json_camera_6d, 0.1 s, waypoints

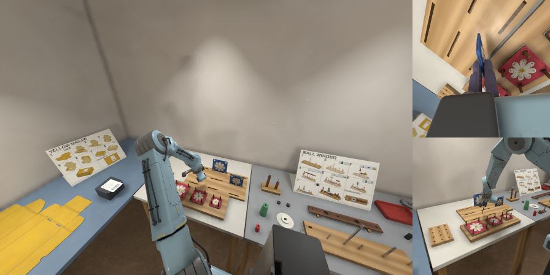R -40 260 942, 21 66 72, 49 57 -66, 6. Base. Camera 817, 0 -87 -50
{"arm": {"position": [-0.040, 0.260, 0.942], "rotation": [0.847, -0.493, 0.200, 0.488, 0.567, -0.663], "gripper": 0.006}, "base": [0.000, 0.000, 0.000]}

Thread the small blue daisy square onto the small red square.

{"arm": {"position": [-0.018, 0.273, 0.922], "rotation": [0.586, -0.759, 0.282, 0.746, 0.370, -0.554], "gripper": 0.000}, "base": [0.001, 0.000, 0.000]}
